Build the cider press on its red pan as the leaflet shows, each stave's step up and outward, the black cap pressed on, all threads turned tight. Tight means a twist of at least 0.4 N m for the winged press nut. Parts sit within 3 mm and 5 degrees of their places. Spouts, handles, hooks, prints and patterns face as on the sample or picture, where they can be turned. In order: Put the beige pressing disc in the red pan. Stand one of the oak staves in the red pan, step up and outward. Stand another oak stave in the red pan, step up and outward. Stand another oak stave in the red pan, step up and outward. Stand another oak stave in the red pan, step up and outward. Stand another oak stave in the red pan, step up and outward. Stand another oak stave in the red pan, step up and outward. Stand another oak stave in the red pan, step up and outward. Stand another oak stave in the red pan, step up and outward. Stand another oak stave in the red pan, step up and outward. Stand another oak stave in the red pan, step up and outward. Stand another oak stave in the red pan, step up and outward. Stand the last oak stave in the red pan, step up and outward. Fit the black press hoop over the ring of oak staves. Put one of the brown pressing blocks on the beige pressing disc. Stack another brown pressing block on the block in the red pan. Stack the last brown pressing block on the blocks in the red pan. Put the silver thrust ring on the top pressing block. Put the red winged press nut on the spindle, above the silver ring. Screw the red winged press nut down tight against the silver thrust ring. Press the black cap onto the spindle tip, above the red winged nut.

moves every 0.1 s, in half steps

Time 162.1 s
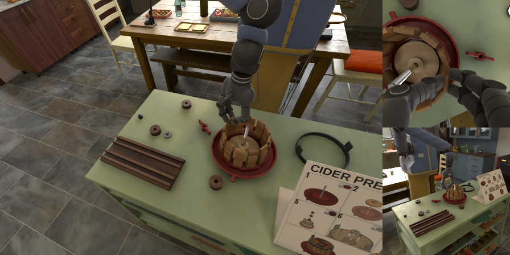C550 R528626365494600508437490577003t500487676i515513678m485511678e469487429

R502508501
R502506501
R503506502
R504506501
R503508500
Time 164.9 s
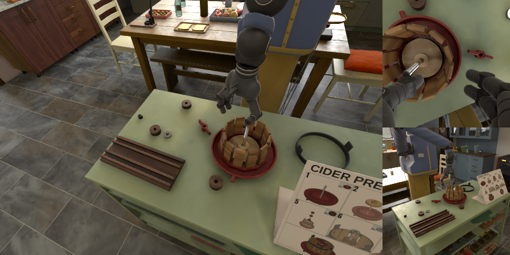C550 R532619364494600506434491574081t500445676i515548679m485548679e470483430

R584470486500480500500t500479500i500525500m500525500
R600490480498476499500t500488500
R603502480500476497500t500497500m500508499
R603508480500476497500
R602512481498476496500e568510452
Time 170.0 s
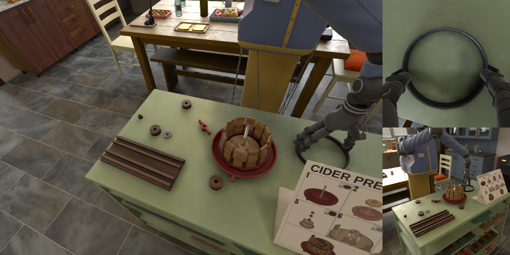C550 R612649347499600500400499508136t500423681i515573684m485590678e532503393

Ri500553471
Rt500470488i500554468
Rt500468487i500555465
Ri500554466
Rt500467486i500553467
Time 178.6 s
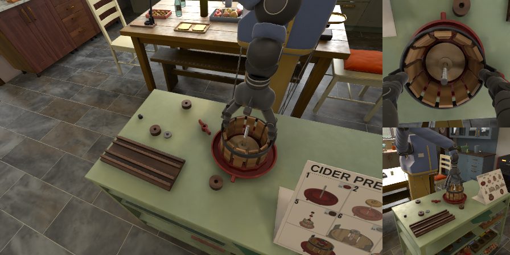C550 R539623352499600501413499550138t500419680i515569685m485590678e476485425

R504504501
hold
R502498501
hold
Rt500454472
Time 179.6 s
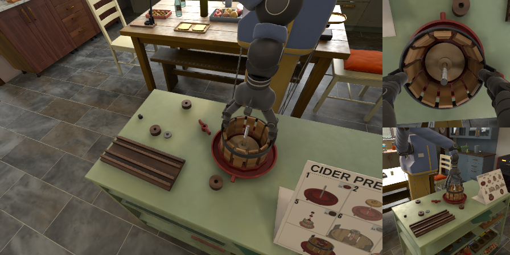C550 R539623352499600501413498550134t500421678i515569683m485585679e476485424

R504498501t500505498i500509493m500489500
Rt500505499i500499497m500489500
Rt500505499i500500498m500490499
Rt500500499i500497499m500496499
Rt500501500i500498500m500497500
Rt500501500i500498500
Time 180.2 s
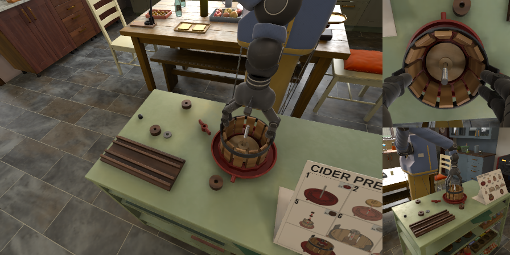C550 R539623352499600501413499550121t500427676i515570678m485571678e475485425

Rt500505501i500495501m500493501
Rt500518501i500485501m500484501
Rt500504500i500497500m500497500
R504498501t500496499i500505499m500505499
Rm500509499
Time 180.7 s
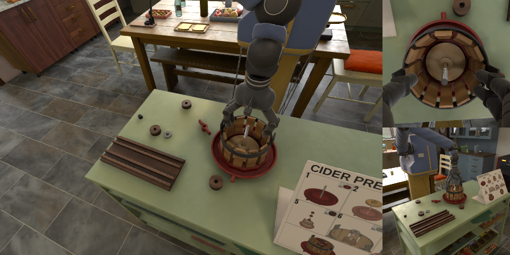C550 R539623352499600501413499550106t500435677i515563679m485563678e476485424

hold
R503498500i500502500
hold
hold
R504496501
hold
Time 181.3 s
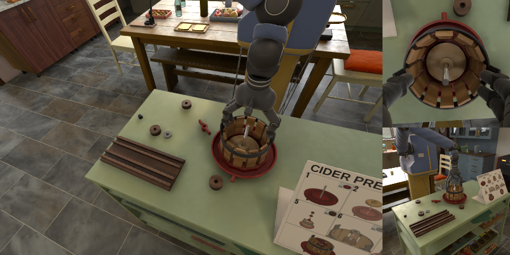C550 R540623351499600501413499550116t500430676i515569678m485568678e476485424

hold
R502498501
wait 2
R503482502t500510500i500492500m500491500
R503466500t500513500i500488500m500487500
R494458491i500488500m500487500
R485464480500502500500t500506500i500488500m500487500
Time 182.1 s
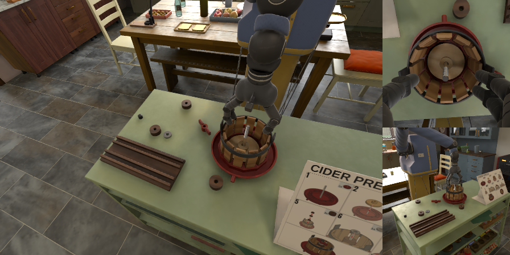C550 R539617351499600501413499550094t500441676i515559678m485557678e476482426

R466484459500506500500t500503500i500488500m500488500
R450508443500508500500t500504500i500490500m500495500
R442524432500508500500t500506500i500495500m500496500
R440532428499508502500t500509500i500497500e511534471
R441538431499508502500i500494500m500493500e513538468
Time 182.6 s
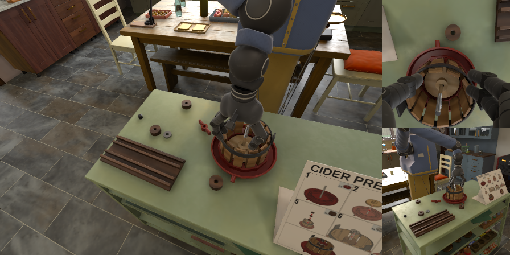C550 R525620335500600501417499556076t500449677i515547678m485547678e477487422

R443544435499508502500t500502500i500499500m500499500
R450558440499508502500t500507499i500494499m500494499
R457568447496510502500t500501500i500502500m500502500e498578464
R469572464496510502500i500502500e486588471
R481568479497508500500e491576474
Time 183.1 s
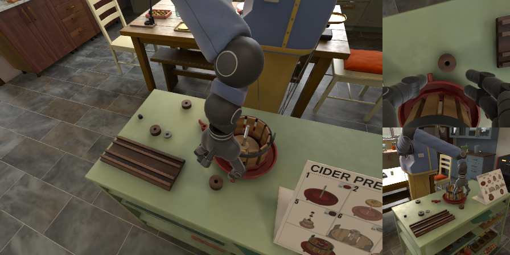C550 R512636320500600501422499562067t500454676i515544678m485544678e477504414

R493552490499506502500e497552483
R500534497499506502500
R504512501
R503502502
hold
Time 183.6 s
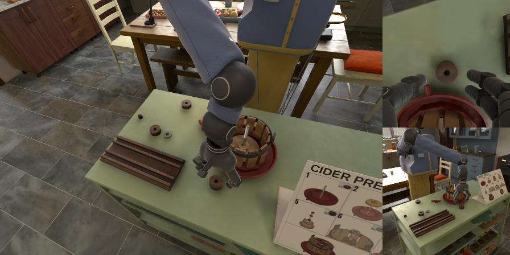C550 R511645318500600501424499565069t500454677i515545678m485545678e476511412

hold
R500510500t500504500i500496500m500496500
R500522500499500502500t500505500i500495500m500495500
R500532500t500505500i500495500
R502536501t500505500i500495500m500495500
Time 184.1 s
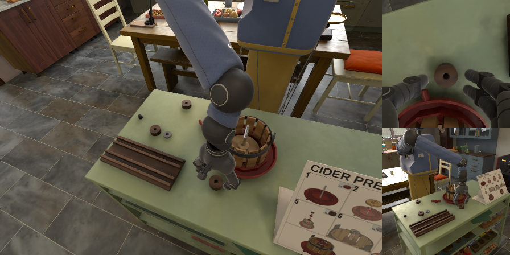C550 R510649318499600501424499565061t500458677i515541678m485542678e476514411

R503534502t500505500i500495500m500495500
R503524502t500505500i500495500m500495500
R503510500t500505500i500495500m500495500
Rt500505500i500495500m500495500
Rt500505500i500495500m500495500
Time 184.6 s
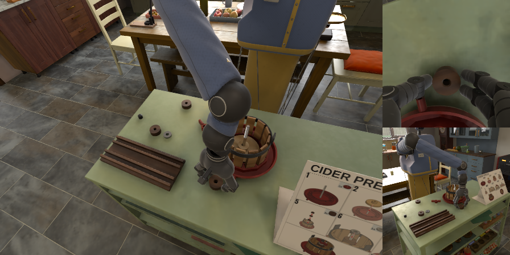C550 R510655318499600501424499565047t500465677i515534678m485535678e476518410

Rt500505500i500495500m500495500
R502496501t500501500i500495500m500495500
Rt500504499i500497499m500498499
Rt500512497i500492498m500493498
Rt500520493i500488496m500488496
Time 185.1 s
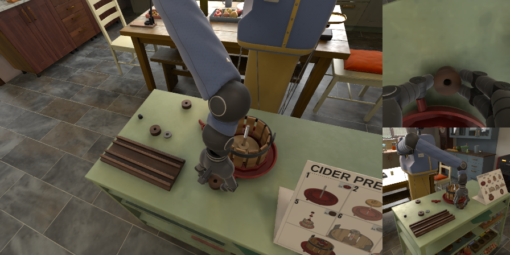C550 R510655318499600501424499565041t500468677i515531678m485531678e476518410

Rt500520493i500486496m500486496
Rt500520494i500484496m500484496
hold
hold
Rt500519494
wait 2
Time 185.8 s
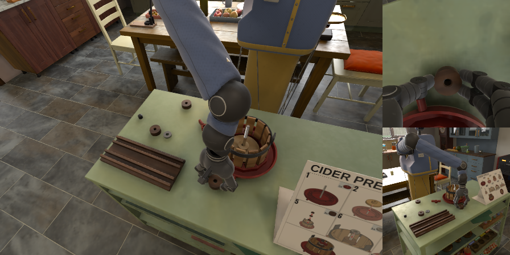C550 R510655318499600501424499565039t500469676i515531678m485531678e476518410

R503478502
R503458502
R503430502
R505410503500498500500
R510398510
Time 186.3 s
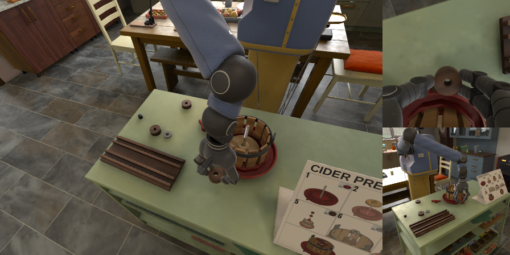C550 R511639319499600500424499565039t500469676i515531678m485531678e476509413

R519394518e508434520
R533402533e505436523
R545412544502498501500
R556428556
R564440565502498501500
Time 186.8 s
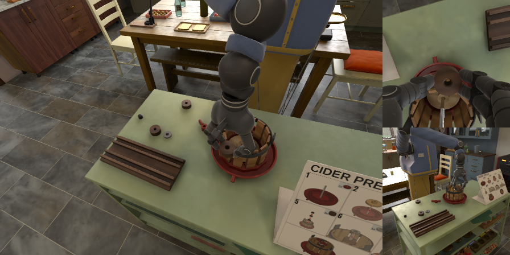C550 R521616330498600500423499564039t500469676i515531678m485531678e475492421

R570456571
R571464572
R568478570502500501500
R561490563e504486505
R543506543
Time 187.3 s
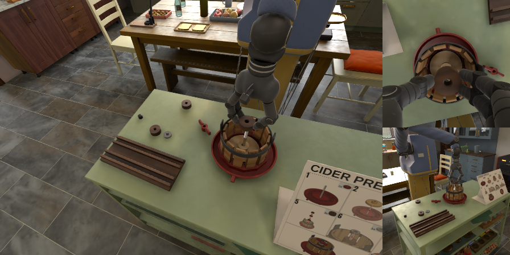C550 R538610348497600499423498564039t500469676i515531678m485531678e474484426

R524514522503498500500
R510512507
hold
R503498502
hold
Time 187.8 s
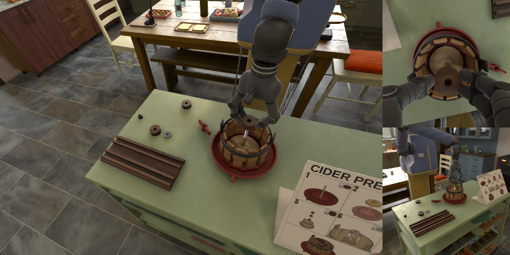C550 R539612349497600500423498563039t500469676i515531678m485531678e474485425

hold
hold
R503500500
R502504501498500499500
R503508502
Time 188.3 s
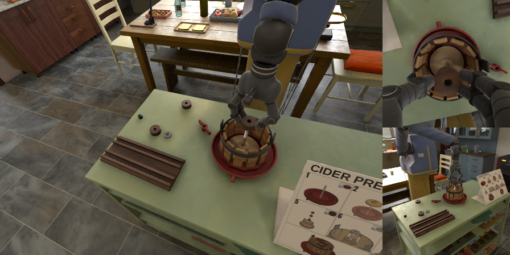C550 R539613349498600500423498563039t500469676i515531678m485531678e474486426

R503508502
R503508500
R503508500
hold
R503500502
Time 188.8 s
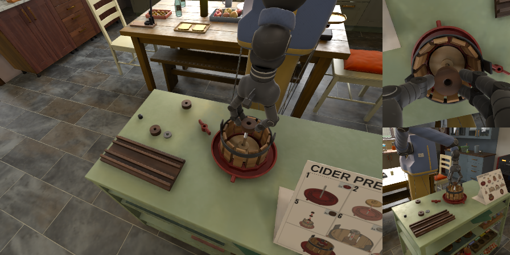C550 R539615349498600500423498563039t500469676i515531678m485531678e473487425

hold
R502498501
hold
hold
R503520502
R503544502
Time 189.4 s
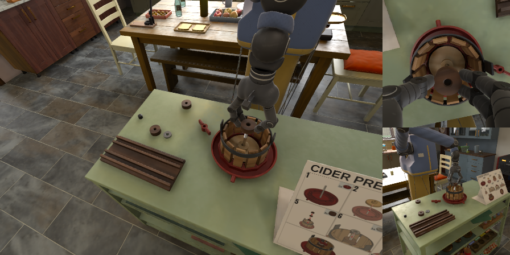C550 R539619349498600500423498563039t500469676i515531678m485531678e473488424

R502566501
R503572500
R503570502e501544478
R502558501
R503542502
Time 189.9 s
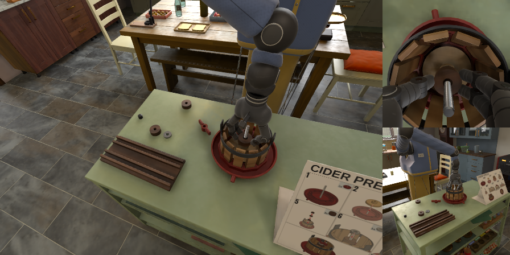C550 R539637349498600500422498563039t500469676i515531678m485531678e473499419

R502524501
R502510501
hold
hold
Rt500514496i500488497m500488497
Rt500505499i500496499m500496499
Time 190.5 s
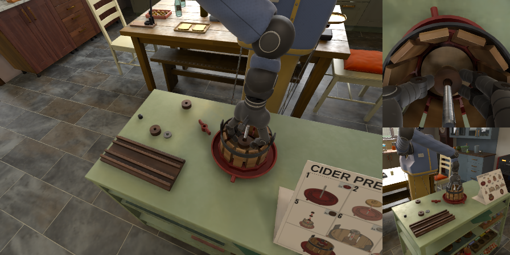C550 R539639349498600500422498563040t500469676i515531678m485531678e473502418

Rt500499500i500501500m500501500
Rt500498500i500502500m500502500
Ri500502500m500502500
hold
hold
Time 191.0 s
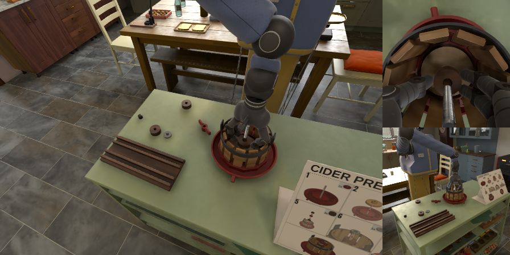C550 R539639349498600500422498563045t500466677i515534678m485534678e473502418

hold
R503480502t500490500i500508500m500508500
R503458502t500484499i500512500m500512500
R502432501t500488500m500510500
R503412502
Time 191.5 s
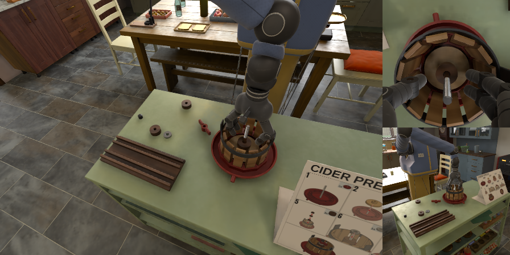C550 R539629349498600499423499563069t500453676i515544678m485544678e472497420

R502400504e505442528
R496404509e502442531
R482424526
R468448546
R451478566
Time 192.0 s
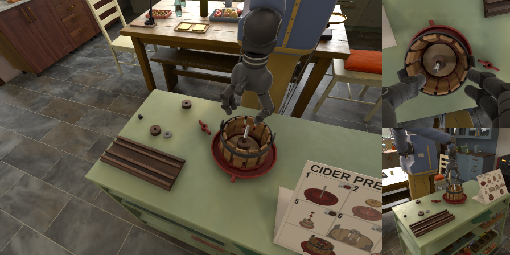C550 R534609356498600499423499563070t500452677i515545678m485545678e468483432

R440502578500502500500
R439520582
R442528582e437516561
R443534580e440518560
R443534577503500500500e442524562
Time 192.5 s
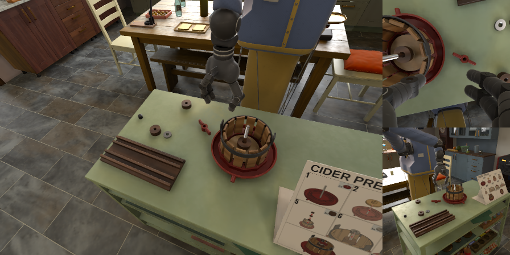C550 R517616378498600499423499564070t500452677i515545678m485545678e451486449

R442538579e439528565
R442536579e441530569
R442536579502502501500e443532570
R443536577e445534574
R443538577e449534576
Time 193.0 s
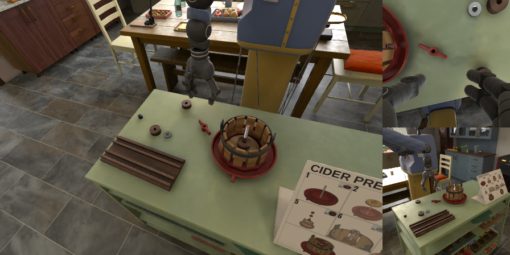C550 R500627400499600500423499564070t500452677i515545678m485545678e435493469

R443540577e449538579
R444540576500502500500e451542583
R445544574
R453544567e453570580
R460544553e460574567
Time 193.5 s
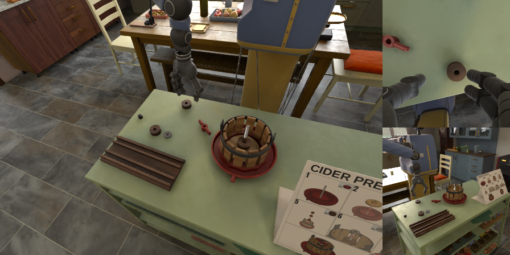C550 R485639419499600500424500565070t500452677i515545678m485545678e422506491

R476538534e476550541
R489526519
R498512506502500501500
R502502501
hold
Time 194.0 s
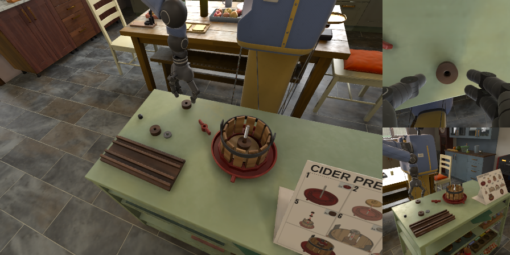C550 R482645423499600500424499565070t500452677i515545678m485545678e419513496

hold
R500508503t500504500i500496500m500496500
R499522502t500505500i500495500m500495500e489536505
R500532500t500505500i500495500m500495500e485554507
R499538502500502500500t500505500i500495500m500495500e490552500
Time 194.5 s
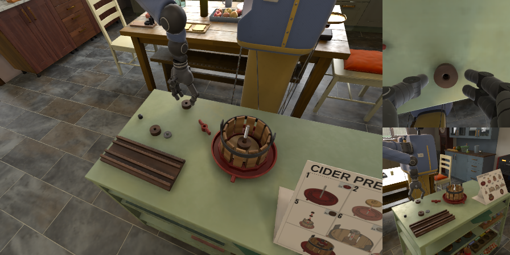C550 R482650423499600501424499565061t500457677i515541678m485540678e418519496

R502534501t500505500i500495500m500495500e493532500
R504522501t500505500i500495500m500495500
R504510501t500505500i500495500m500495500
Rt500505500i500495500m500495500
Rt500505500i500495500m500495500
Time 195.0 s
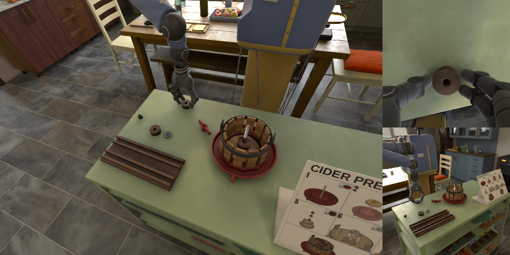C550 R482655423499600500424499565046t500465677i515534678m485533678e417523495

Rt500505500i500495500m500495500
Rt500501500i500495500m500499500
Ri500495500
Rt500505499i500497499m500496499
Rt500514497i500493498m500491498
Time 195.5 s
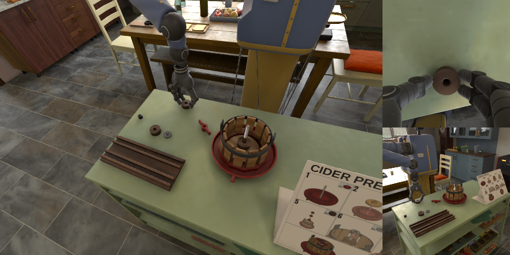C550 R482655423499600500424499565042t500466677i515530678m485532678e417523495

R502494501t500521493i500488496m500485496
R503480500t500521493i500486496m500484496
R508460496t500520493i500484495m500483495
R521438481
R533422460
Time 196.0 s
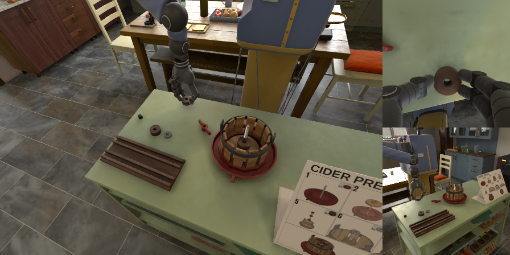C550 R484645420499600500424500565039t500469676i515530678m485531678e418519494

R548424443e525450444
R556432432e532450430
R560440425e539454420
R562446426e540462423
R563450425e541468424
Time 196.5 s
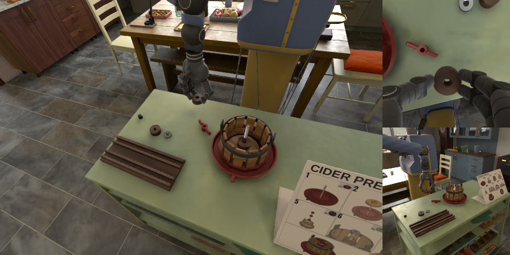C550 R499629401499600501424499566039t500469676i515530678m485531678e428506474

R564452423e544472424
R567452420e545472426
R567452420e549474427
R564454423e550476433
R565452421e553474435
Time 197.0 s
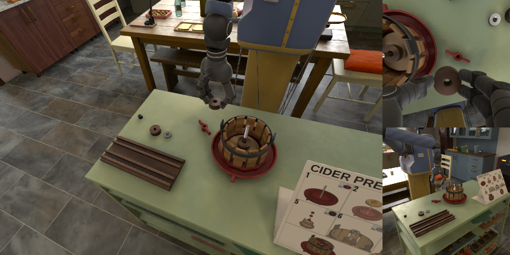C550 R516617379499600501425499566039t500469676i515530678m485531678e442497453

R564454420e557476437
R564456420497498500500e560474440
R567460420e576452441
R568468421e580454442
R561486428e566486444
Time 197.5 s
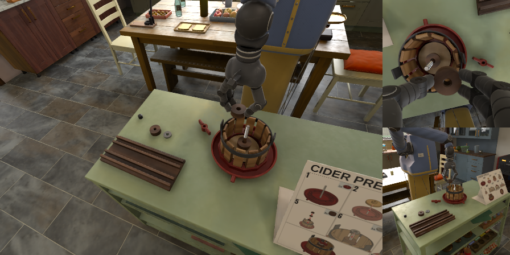C550 R534607357499600500424499565039t500469676i515530678m485531678e463486435

R550506440e549512449
R531520463e525520464
R514524483
R505514496
hold
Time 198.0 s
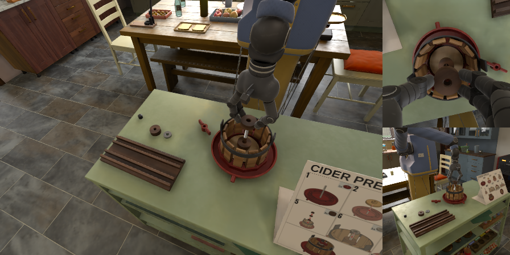C550 R539612349499600500424499565039t500469676i515530678m485531678e471489426

hold
R503498502
hold
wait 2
R503500502
hold
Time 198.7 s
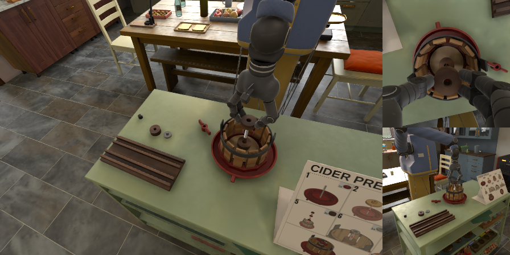C550 R539612349499600499424500565039t500469676i515530678m485531678e470489426

R502498501
hold
hold
R504500501
R506504499
R506506499500500503500
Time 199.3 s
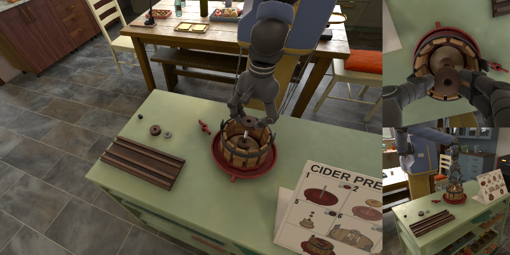C550 R539613349499600500424499565039t500469676i515530678m485531678e470489426

R504506501
R504508501
R502508501
R502504501
hold
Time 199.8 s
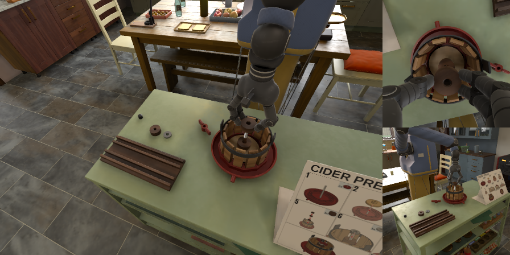C550 R539615349498600500424499565039t500469676i515530678m485531678e471491425

hold
hold
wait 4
R504518501
R504540501
R502558501
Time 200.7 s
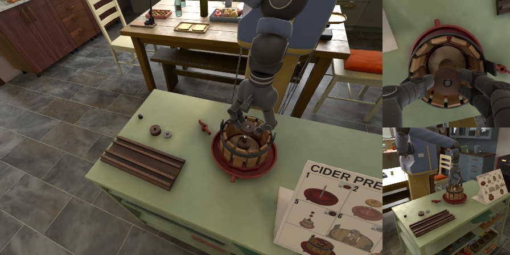C550 R539621349498600500424498565039t500469676i515530678m485531678e471493423

R500564500
R502562501e497540483
R503552502e498534486
R502536501e497526490
R502522501
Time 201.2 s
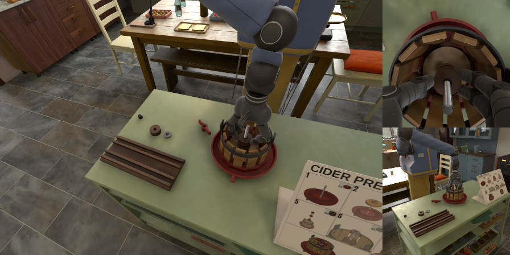C550 R539635349498600500424498565039t500469676i515530678m485531678e471502419

R502508501
R503500500
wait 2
Rt500514496i500487496m500487497
Rt500505499i500496499m500496499
Rt500499500i500501500m500501500
Rt500498500i500502500m500502500
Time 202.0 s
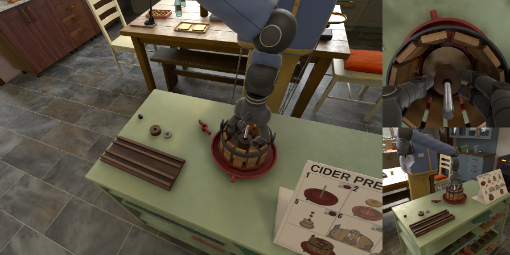C550 R539636349498600500424499565042t500467677i515531678m485532678e471503419

Ri500502500m500502500
hold
hold
hold
hold
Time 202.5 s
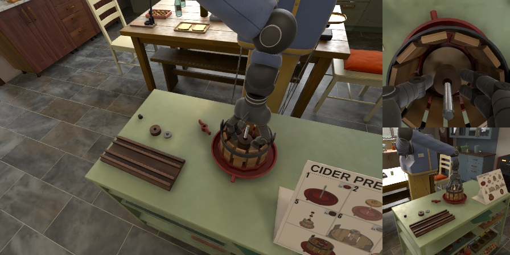C550 R539636349498600500424499565045t500466677i515533678m485534678e471503419

R503480502t500492500i500509500m500508500
R503458502t500487500i500513500m500512500
R503430502m500510500
R500412503
R493410503500502500500e498450528
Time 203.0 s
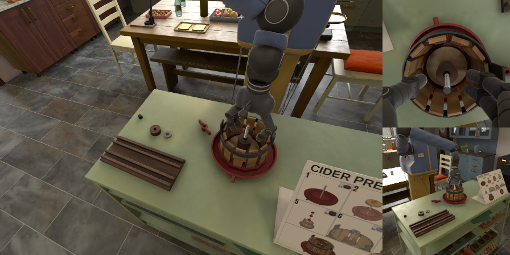C550 R539623349498600499424499565068t500454677i515544678m485545678e470495423

R480426503500504500500e492458529
R451450507501508498500e475478536
R421478508503512500500
R401502511502514501500
R399516512500514500500
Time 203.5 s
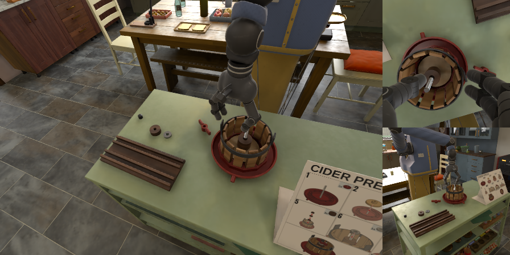C550 R523612351498600500430499571070t500453676i515545678m485545678e462490434

R402524514500514500500
R402528517500516500500e450524540
R403530520499516502500
R404528525499514502500
R406530532500512500500
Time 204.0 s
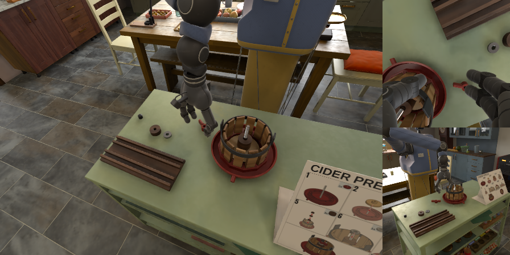C550 R495621356499600500440499580070t500453676i515545678m485545678e447496446

R407530537500514500500
R410530544500514503500e455524554
R412528548500514503500e458520556
R416528553500514500500e457524560
R416530556500514500500e457528565
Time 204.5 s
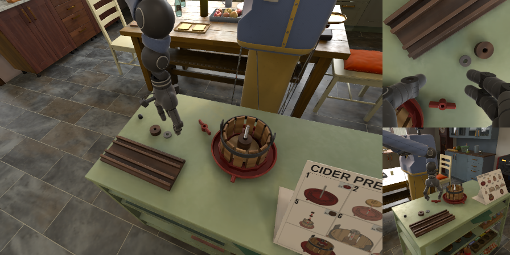C550 R470629368500600500451500587070t500453676i515545678m485545678e434503463

R418534557499514502500e461528563
R421536557499516502500
R431538549502516501500
R444540541502514501500
R467534526500510500500
